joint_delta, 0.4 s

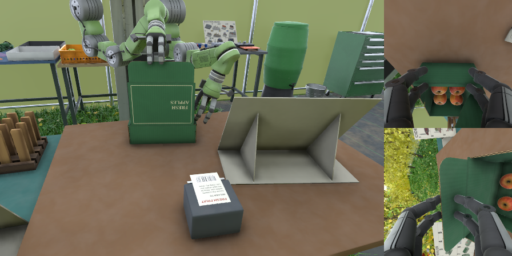R joints -50 12 57 66 0 -113 -111, 570 149 299, 81 2 -59, -59 -1 -81, 21, tips 18 -18 147, 18 20 146, -18 20 146, -18 -20 146. L joints 26 -5 81 30 82 -150 -137, 495 314 88, 1 -35 -94, 100 1 1, 78, tips 19 47 146, 18 -47 147, -18 -48 146, -18 47 147. Torso joints 642. Base. Camera 1396 203 486, -89 8 -45, 7 100 3

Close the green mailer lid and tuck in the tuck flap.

R462436486568391573493493t500502499i500494500m500494500r500506500 L496499488509488507495501t500500500i500500500m500503502r500503501 B500500500
